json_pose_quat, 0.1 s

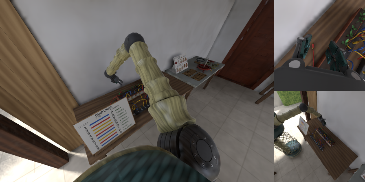R 900 -553 195, 16 -54 -82, -96 -28 0, 56. Base. Head -45 42. Camera 109 -61 858, 52 -53 -67, -71 -70 0
{"arm": {"position": [0.900, -0.553, 0.195], "rotation": [0.177, 0.764, -0.573, 0.237], "gripper": 0.056}, "base": [0.000, 0.000, 0.000], "head": [-0.792, 0.727]}

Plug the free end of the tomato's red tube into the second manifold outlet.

{"arm": {"position": [0.907, -0.550, 0.149], "rotation": [0.241, 0.721, -0.571, 0.308]}, "head": [-0.790, 0.727]}
